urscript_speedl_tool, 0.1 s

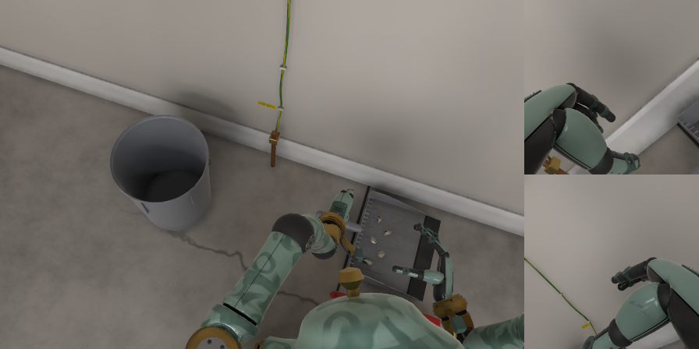R 289 920 264, -84 -5 55, 55 -5 84, 81, tips 13 -10 103, 18 89 104, 3 90 105. L 202 1103 424, 19 93 33, -29 37 -88, 30, tips 13 -10 104, 13 -69 105, 5 -37 62. Camera 1306, 0 91 42, 100 0 0

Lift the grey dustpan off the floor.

speedl(in_tool([-0.095, -0.009, -0.004, 0.00, 0.00, 0.00]), a=5) # right
rq_move(0) # right
set_thumb([0.000, 0.000, 0.000]) # right
set_index([0.000, 0.000, 0.000]) # right
set_middle([0.000, 0.000, 0.000]) # right
speedl(in_tool([-0.004, 0.038, 0.087, 0.00, 0.00, 0.00]), a=5) # left
rq_move(160) # left
set_thumb([0.000, 0.000, 0.000]) # left
set_index([0.000, 0.000, 0.000]) # left
set_middle([0.000, 0.000, 0.000]) # left
